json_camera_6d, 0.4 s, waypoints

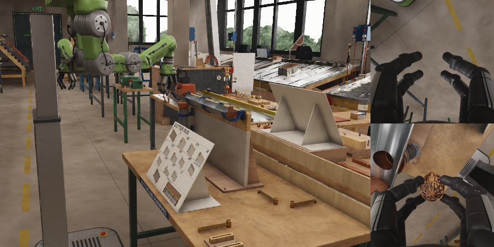R -99 -174 1953, -5 97 23, -60 15 -79, 25, tips 18 -21 146, 18 21 146, -18 21 146, -18 -20 146. L -745 -229 2263, -2 98 22, -98 -7 20, 33, tips 19 24 146, 18 -25 147, -18 -24 147, -18 24 147. Base. Camera 647, 2 -97 -22
{"right": {"position": [-0.099, -0.174, 1.953], "rotation": [0.799, 0.174, -0.575, -0.599, 0.154, -0.786], "gripper": 0.025, "thumb": [0.018, -0.021, 0.146], "index": [0.018, 0.021, 0.146], "middle": [-0.018, 0.021, 0.146], "ring": [-0.018, -0.020, 0.146]}, "left": {"position": [-0.745, -0.229, 2.263], "rotation": [-0.209, 0.211, -0.955, -0.978, -0.065, 0.199], "gripper": 0.033, "thumb": [0.019, 0.024, 0.146], "index": [0.018, -0.025, 0.147], "middle": [-0.018, -0.024, 0.147], "ring": [-0.018, 0.024, 0.147]}, "base": [0.000, 0.000, 0.000]}

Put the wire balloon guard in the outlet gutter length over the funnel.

{"right": {"position": [-0.057, -0.240, 1.979], "rotation": [0.622, 0.187, -0.761, -0.783, 0.122, -0.610], "gripper": 0.010, "thumb": [0.018, -0.014, 0.144], "index": [0.018, 0.011, 0.143], "middle": [-0.018, 0.013, 0.144], "ring": [-0.018, -0.013, 0.144]}, "left": {"position": [-0.746, -0.229, 2.262], "rotation": [-0.205, 0.206, -0.957, -0.978, -0.066, 0.196], "gripper": 0.033, "thumb": [0.019, 0.024, 0.146], "index": [0.018, -0.026, 0.147], "middle": [-0.018, -0.023, 0.146], "ring": [-0.018, 0.024, 0.147]}, "base": [0.000, 0.000, 0.000]}
